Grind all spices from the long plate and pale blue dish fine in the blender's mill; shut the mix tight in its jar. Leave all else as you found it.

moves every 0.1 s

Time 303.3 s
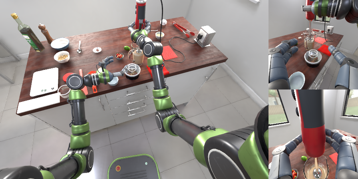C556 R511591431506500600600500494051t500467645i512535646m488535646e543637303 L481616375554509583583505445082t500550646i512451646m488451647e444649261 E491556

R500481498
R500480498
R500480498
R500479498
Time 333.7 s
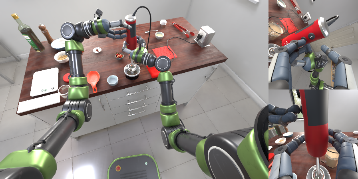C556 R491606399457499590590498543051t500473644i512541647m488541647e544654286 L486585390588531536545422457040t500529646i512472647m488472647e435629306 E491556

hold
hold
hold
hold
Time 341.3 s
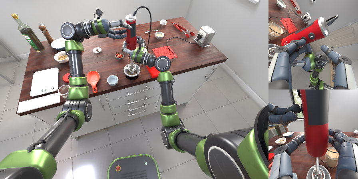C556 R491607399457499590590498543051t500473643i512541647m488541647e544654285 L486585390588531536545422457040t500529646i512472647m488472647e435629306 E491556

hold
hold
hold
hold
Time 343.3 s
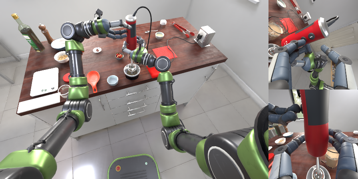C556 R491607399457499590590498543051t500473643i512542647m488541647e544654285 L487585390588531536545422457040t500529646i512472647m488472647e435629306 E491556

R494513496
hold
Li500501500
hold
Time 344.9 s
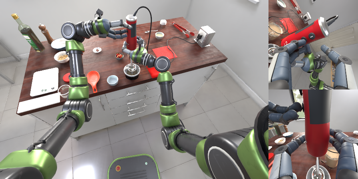C556 R491607399457499590590497543051t500475643i512543647m488542647e544654285 L487585390588532536545422457040t500529646i512472646m488472647e435629306 E491556

hold
hold
L502500501501501500500
hold
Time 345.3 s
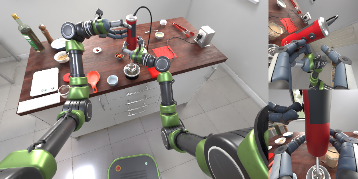C556 R491607399457499590590497543051t500475643i512543647m488543647e544654285 L487585391588532536546422457040t500529646i512472647m488472647e435629306 E491556

hold
hold
hold
L503499500
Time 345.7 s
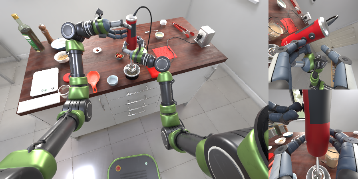C556 R491607399457499590590497543051t500475643i512543647m488543647e544654285 L487585391588532536546422457040t500529646i512472647m488472647e435629306 E491556

Li500500501
hold
hold
hold
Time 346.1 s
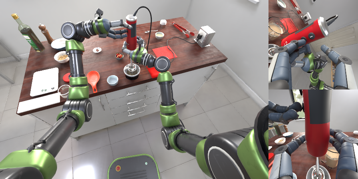C556 R491607399457499590590497543051t500475643i512543647m488543647e544654285 L487585390588532536546422457040t500529646i512472647m488472647e435629306 E491556

L502500501
hold
hold
hold
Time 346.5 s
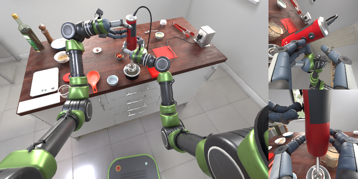C556 R491607399457499590590497543051t500475643i512543647m488543647e544654285 L487585391588532536546422457040t500529646i512472647m488472647e435629306 E491556

hold
hold
hold
Li500500501
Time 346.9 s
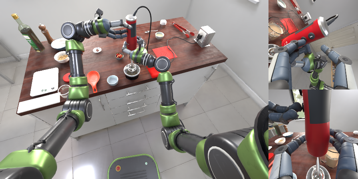C556 R491607399457499590590497543051t500475643i512543647m488543647e544654285 L487585391588532536546422457040t500529646i512472647m488472647e435629306 E491556

hold
hold
hold
hold
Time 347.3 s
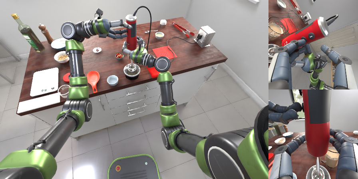C556 R491607399457499590590497543051t500475643i512543647m488543647e544654285 L487585390588532536546422457040t500529646i512472647m488472647e435629306 E491556

hold
hold
hold
hold
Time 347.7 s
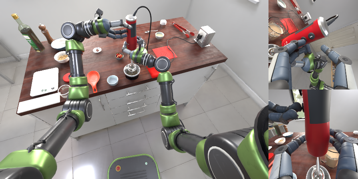C556 R491607399457499590590497543051t500475643i512543647m488543647e544654285 L487585390588532536546422457040t500529646i512472647m488472647e435629306 E491556

hold
hold
hold
hold
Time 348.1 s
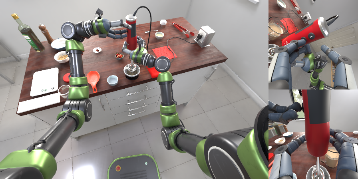C556 R491607399457499590590497543051t500475643i512543647m488543647e544654285 L487585390588532536546422457040t500529646i512472647m488472647e435629306 E491556

hold
hold
hold
hold
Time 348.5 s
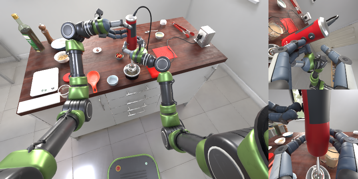C556 R491607399457499590590497543051t500475643i512543647m488543647e544654285 L487585390588532536546422457040t500529646i512472647m488472647e435629306 E491556

hold
hold
hold
hold
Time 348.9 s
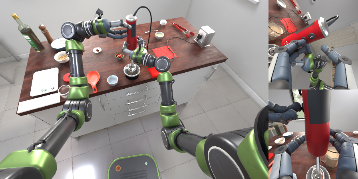C556 R491607399457499590590497543051t500475643i512543647m488542647e544654285 L487585390588532536546422457040t500529646i512472647m488472647e435629306 E491556

hold
hold
hold
hold
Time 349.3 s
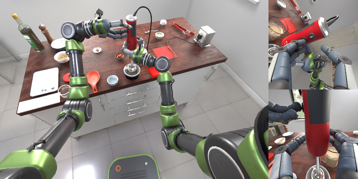C556 R491607399457499590590497543051t500475643i512543647m488542647e544654285 L487585391588532536546422457040t500529646i512472647m488472647e435629306 E491556

hold
hold
Li500499500
hold
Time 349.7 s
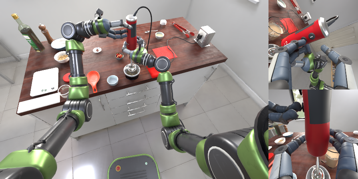C556 R491607399457499590590497543051t500475643i512543647m488542647e544654285 L487585390588532536546422457040t500529646i512472647m488472647e435629306 E491556

hold
Li500500501
hold
hold
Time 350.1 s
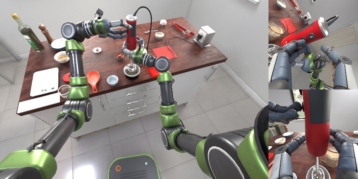C556 R491607399457499590590497543051t500475643i512543647m488542647e544654285 L487585390588532536546422457040t500529646i512472646m488472647e435629306 E491556

hold
Li500501502
hold
hold
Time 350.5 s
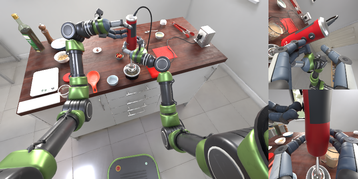C556 R491607399457499590590497543051t500475643i512543647m488543647e544654285 L487585391588532536546422457040t500529646i512472647m488472647e435629306 E491556

hold
hold
hold
hold
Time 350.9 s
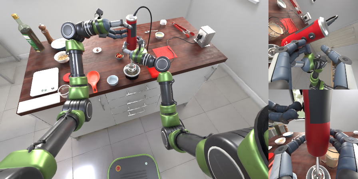C556 R491607399457499590590497543051t500475643i512543647m488543647e544654285 L487585391588532536546422457040t500529646i512472647m488472647e435629306 E491556

hold
hold
hold
hold
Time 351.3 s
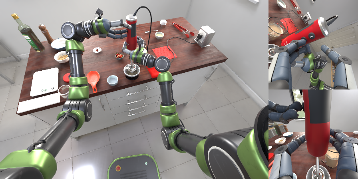C556 R491607399457499590590497543051t500475643i512543647m488543647e544654285 L487585391588532536546422457040t500529646i512472647m488472647e435629306 E491556

Li500499500
hold
hold
hold
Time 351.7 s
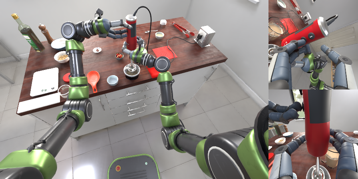C556 R491607399457499590590497543051t500475643i512543647m488543647e544654285 L487585391588532536546422457040t500529646i512472646m488472647e435629306 E491556

Li500500501
hold
hold
hold
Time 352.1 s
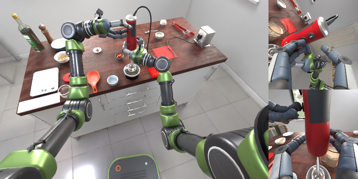C556 R491607399457499590590497543051t500475643i512543647m488543647e544654285 L487585391588532536546422457040t500529646i512471646m488472647e435629306 E491556

hold
Li500500502
hold
hold
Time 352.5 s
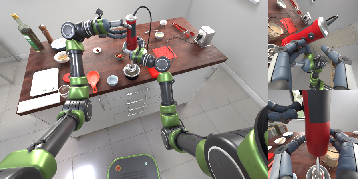C556 R491607399457499590590497543051t500475643i512543647m488543647e544654285 L487585390588532536546422457040t500529646i512472647m488472647e435629306 E491556

hold
hold
hold
hold
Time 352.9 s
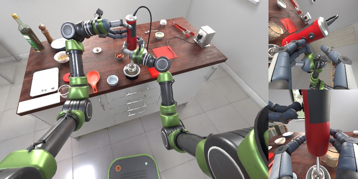C556 R491607399457499590590497543051t500475643i512543647m488543647e544654285 L487585390588532536546422457040t500529646i512472647m488472647e435629306 E491556

hold
hold
hold
hold
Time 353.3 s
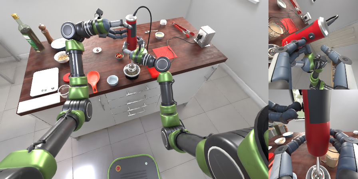C556 R491607399457499590590497543051t500475643i512543647m488543647e544654285 L487585390588532536546422457040t500529646i512472647m488472647e435629306 E491556

hold
Li500499500
hold
hold
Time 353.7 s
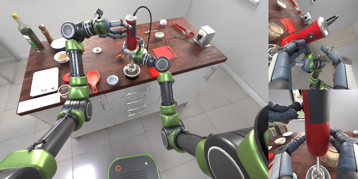C556 R491607399457499590590497543051t500475643i512543647m488543647e544654285 L487585390588532536546422457040t500529646i512472646m488472647e435629306 E491556

hold
hold
hold
hold
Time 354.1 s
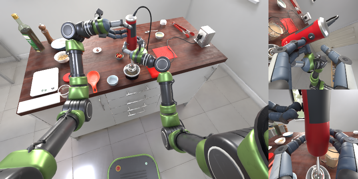C556 R491607399457499590590497543051t500475643i512543647m488542647e544654285 L487585390588532536546422457040t500529646i512472646m488472647e435629306 E491556

hold
Li500500502
hold
hold
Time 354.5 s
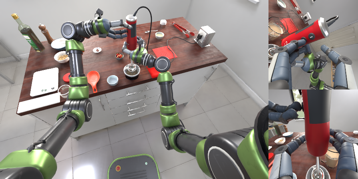C556 R491607399457499590590497543051t500475643i512543647m488542647e544654285 L487585391588532536546422457040t500529646i512472647m488472647e435629306 E491556

R493512495 L502500500
R491513495 L501500499
R490514494 L500500500i500500501
hold
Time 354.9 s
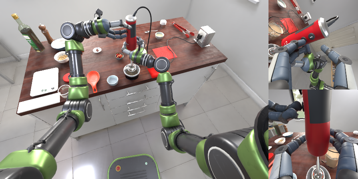C556 R490608399457499590590497543050t500476643i512544647m488543647e544654285 L486585390588532536546422457040t500529646i512472647m488472647e435629306 E491556

hold
hold
Rt500515495
hold
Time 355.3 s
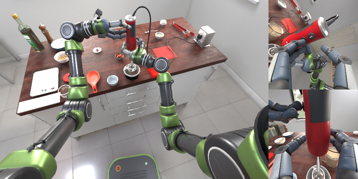C556 R490608399457499590590496543051t500476643i512544647m488544647e544654285 L486585390588532536546422457040t500529646i512472647m488472647e435629306 E491556

hold
hold
R493513495
hold
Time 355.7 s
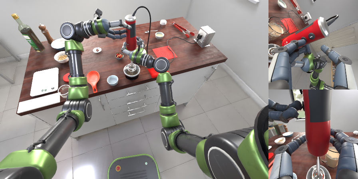C556 R490608399457499590590497543050t500476643i512544647m488543647e544654285 L486585390588532536546422457040t500529646i512472647m488472647e435629306 E491556

hold
hold
hold
hold
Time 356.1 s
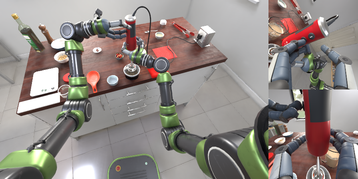C556 R490608399457499590590496543050t500476643i512544647m488543647e544654285 L486585390588532536546422457040t500529646i512472647m488472647e435629306 E491556

hold
hold
hold
Li500500501
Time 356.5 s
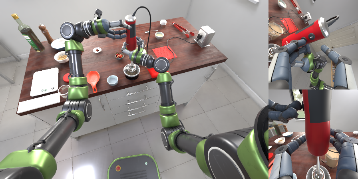C556 R490608399457499590590496542051t500476643i512544647m488544647e544654285 L486585390588532536546422457040t500529646i512472647m488472647e435629306 E491556

hold
hold
hold
hold
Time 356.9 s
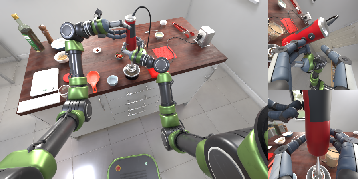C556 R490608399457499590590497543050t500476643i512544647m488543647e544654285 L486585390588532536546422457040t500529646i512472647m488472647e435629306 E491556

hold
hold
hold
hold
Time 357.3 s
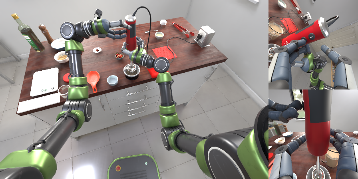C556 R490608399457499590590496543050t500476643i512544647m488543647e544654285 L486585390588532536546422457040t500529646i512472647m488472647e435629306 E491556

hold
hold
Li500500501
hold
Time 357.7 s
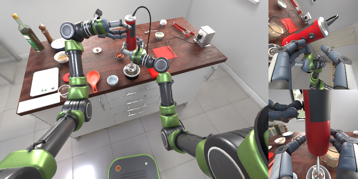C556 R490608399457499590590497543050t500476643i512544647m488543647e544654285 L486585390588532536546422457040t500529646i512472646m488472647e435629306 E491556

hold
hold
hold
hold
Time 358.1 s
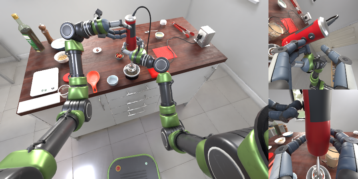C556 R490608399457499590590497543050t500476643i512544647m488543647e544654285 L486585390588532536546422457040t500529646i512472646m488472647e435629306 E491556

hold
Li500501501
hold
hold
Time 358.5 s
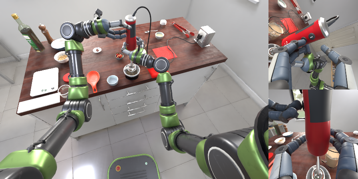C556 R490608399457499590590497543050t500476643i512544647m488543647e544654285 L486585390588532536546422457040t500529646i512472646m488472647e435629306 E491556

hold
hold
hold
hold
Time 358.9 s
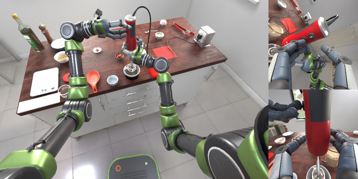C556 R490608399457499590590497543050t500476643i512544647m488543647e544654285 L486585390588532536546422457040t500529646i512472646m488472647e435629306 E491556

hold
hold
hold
hold
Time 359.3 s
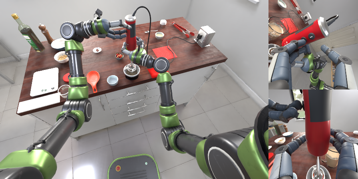C556 R490608399457499590590497543050t500476643i512544647m488543647e544654285 L486585390588532536546422457040t500529646i512472646m488472647e435629306 E491556

hold
hold
hold
hold
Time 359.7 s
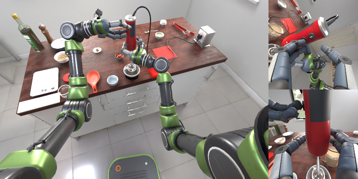C556 R490608399457499590590497543050t500476643i512544647m488543647e544654285 L486585390588532536546422457040t500529646i512472646m488472647e435629306 E491556

hold
hold
hold
hold
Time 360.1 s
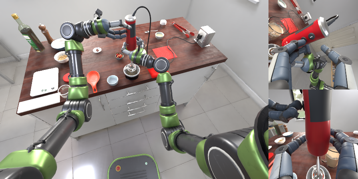C556 R490608399457499590590497543050t500476643i512544647m488543647e544654285 L486585390588532536546422457040t500529646i512472646m488472647e435629306 E491556

hold
hold
hold
hold
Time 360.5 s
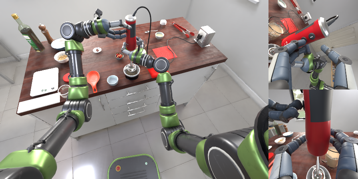C556 R490608399457499590590497543050t500476643i512544647m488543647e544654285 L486585390588532536546422457040t500529646i512472646m488472647e435629306 E491556

hold
hold
hold
hold
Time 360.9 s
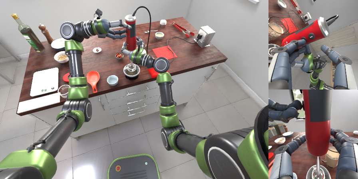C556 R490608399457499590590497543050t500476643i512544647m488543647e544654285 L486585390588532536546422457040t500529646i512472646m488472647e435629306 E491556

hold
hold
hold
hold
